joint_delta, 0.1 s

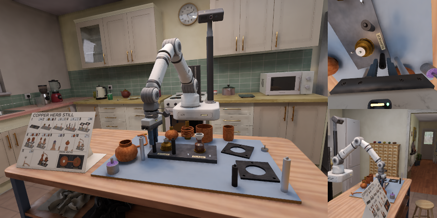R joints 9 47 89 0 44 95, 657 -93 90, 0 0 -100, 97 -24 0, 25. Torso joints 583. Base. Camera 1360 196 402, -93 -30 -20, -29 95 -7

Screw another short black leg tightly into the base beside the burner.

R501501495503507177500
